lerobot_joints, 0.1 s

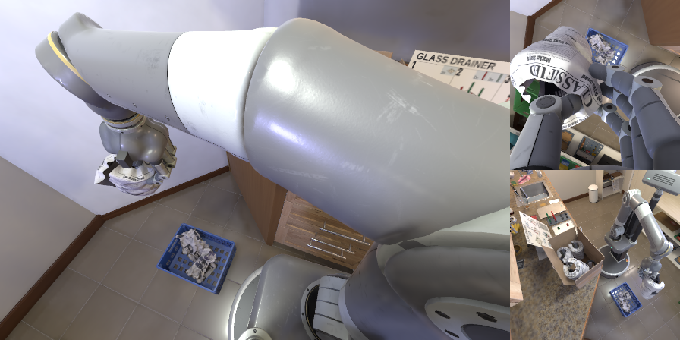R joints -85 4 -13 96 -21 78 123, 215 506 1074, 7 23 -97, 30 -93 -20, 0, tips 0 -6 173, 30 0 174, 0 15 179, -30 1 174. Torso joints 600. Base. Camera 11 178 1460, 57 17 -81, 29 -96 0
{"j1.pos": -85.2, "j2.pos": 4.1, "j3.pos": -12.8, "j4.pos": 95.6, "j5.pos": -21.2, "j6.pos": 78.1, "j7.pos": 123.3, "grip.pos": 0, "thumb_x.pos": 0.0, "thumb_y.pos": -5.5, "thumb_z.pos": 172.9, "index_x.pos": 30.3, "index_y.pos": 0.0, "index_z.pos": 173.9, "middle_x.pos": 0.0, "middle_y.pos": 15.3, "middle_z.pos": 179.0, "ring_x.pos": -30.3, "ring_y.pos": 0.6, "ring_z.pos": 174.4, "t1.pos": 600.3, "forward.pos": 0.0, "left.pos": 0.0, "turn_left.pos": 0.0}

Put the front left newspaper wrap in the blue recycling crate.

{"j1.pos": -87.3, "j2.pos": 6.7, "j3.pos": -13.9, "j4.pos": 101.4, "j5.pos": -16.8, "j6.pos": 68.3, "j7.pos": 127.3, "grip.pos": 0, "thumb_x.pos": 0.0, "thumb_y.pos": 6.5, "thumb_z.pos": 166.6, "index_x.pos": 30.3, "index_y.pos": -0.1, "index_z.pos": 173.9, "middle_x.pos": 0.0, "middle_y.pos": 0.0, "middle_z.pos": 173.4, "ring_x.pos": -30.3, "ring_y.pos": -0.8, "ring_z.pos": 173.3, "t1.pos": 600.3, "forward.pos": 0.0, "left.pos": 0.0, "turn_left.pos": 0.0}
